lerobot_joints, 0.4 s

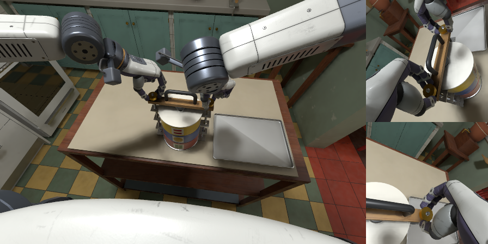R joints 119 15 -111 121 78 -88 129, 449 -26 240, 0 0 -100, 91 -41 0, 22, tips 10 27 124, 24 61 124, 7 67 126, -10 42 56, -22 41 51. L joints 122 59 -120 127 94 -43 13, 451 148 242, 0 0 -100, -60 80 0, 20, tips 15 -30 124, 24 -65 125, 6 -65 125, -10 -42 56, -22 -42 51. Torso joints 743. Base. Head 7 56. Camera 121 10 602, 56 7 -83, 13 -99 0
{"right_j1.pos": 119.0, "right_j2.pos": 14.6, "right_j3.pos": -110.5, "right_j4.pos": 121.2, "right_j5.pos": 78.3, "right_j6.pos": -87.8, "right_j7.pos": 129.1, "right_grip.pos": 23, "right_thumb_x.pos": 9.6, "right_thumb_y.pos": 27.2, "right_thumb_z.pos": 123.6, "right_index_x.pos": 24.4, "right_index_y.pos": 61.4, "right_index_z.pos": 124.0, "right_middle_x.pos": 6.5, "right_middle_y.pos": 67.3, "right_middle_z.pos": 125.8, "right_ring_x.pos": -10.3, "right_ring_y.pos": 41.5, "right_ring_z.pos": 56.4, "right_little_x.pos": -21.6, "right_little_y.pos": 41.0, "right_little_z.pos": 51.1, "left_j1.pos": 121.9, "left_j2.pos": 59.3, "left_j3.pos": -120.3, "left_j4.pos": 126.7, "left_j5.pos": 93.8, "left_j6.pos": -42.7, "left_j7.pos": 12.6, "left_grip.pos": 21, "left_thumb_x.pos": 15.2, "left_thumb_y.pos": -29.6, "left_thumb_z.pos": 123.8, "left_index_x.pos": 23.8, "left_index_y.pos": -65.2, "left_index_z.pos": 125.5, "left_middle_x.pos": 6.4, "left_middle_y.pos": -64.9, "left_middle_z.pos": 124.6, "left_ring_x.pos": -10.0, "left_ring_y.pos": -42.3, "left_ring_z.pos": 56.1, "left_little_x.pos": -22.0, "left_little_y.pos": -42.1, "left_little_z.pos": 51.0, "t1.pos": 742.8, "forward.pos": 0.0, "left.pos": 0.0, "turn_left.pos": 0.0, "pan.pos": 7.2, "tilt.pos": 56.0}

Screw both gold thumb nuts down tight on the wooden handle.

{"right_j1.pos": 118.9, "right_j2.pos": 19.4, "right_j3.pos": -110.7, "right_j4.pos": 125.1, "right_j5.pos": 72.5, "right_j6.pos": -82.0, "right_j7.pos": 118.4, "right_grip.pos": 36, "right_thumb_x.pos": 13.7, "right_thumb_y.pos": 22.6, "right_thumb_z.pos": 124.6, "right_index_x.pos": 23.4, "right_index_y.pos": 71.8, "right_index_z.pos": 125.4, "right_middle_x.pos": 6.4, "right_middle_y.pos": 70.7, "right_middle_z.pos": 125.7, "right_ring_x.pos": -10.3, "right_ring_y.pos": 40.3, "right_ring_z.pos": 62.6, "right_little_x.pos": -21.7, "right_little_y.pos": 40.0, "right_little_z.pos": 54.3, "left_j1.pos": 121.9, "left_j2.pos": 59.2, "left_j3.pos": -120.3, "left_j4.pos": 126.7, "left_j5.pos": 93.7, "left_j6.pos": -42.7, "left_j7.pos": 12.7, "left_grip.pos": 6, "left_thumb_x.pos": 18.8, "left_thumb_y.pos": -58.2, "left_thumb_z.pos": 112.9, "left_index_x.pos": 21.1, "left_index_y.pos": -48.1, "left_index_z.pos": 120.3, "left_middle_x.pos": 6.0, "left_middle_y.pos": -52.9, "left_middle_z.pos": 119.8, "left_ring_x.pos": -10.5, "left_ring_y.pos": -41.8, "left_ring_z.pos": 56.6, "left_little_x.pos": -21.7, "left_little_y.pos": -42.2, "left_little_z.pos": 51.1, "t1.pos": 742.8, "forward.pos": 0.0, "left.pos": 0.0, "turn_left.pos": 0.0, "pan.pos": 7.4, "tilt.pos": 55.9}
